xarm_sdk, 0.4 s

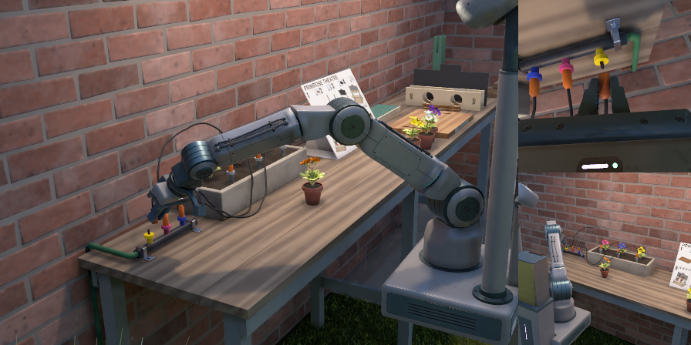R 671 448 108, 67 -2 -74, 15 98 11, 15. Base. Camera -313 1516 681, 51 -80 -31, -85 -52 -4
arm.set_servo_cartesian([670.9, 447.7, 107.6, 171.5, 41.7, 165.5])
arm.set_gripper_position(112)
base.move(0.0, 0.0, 0.0)

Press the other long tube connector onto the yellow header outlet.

arm.set_servo_cartesian([699.1, 444.2, 94.9, 180.0, 49.8, 178.4])
arm.set_gripper_position(0)
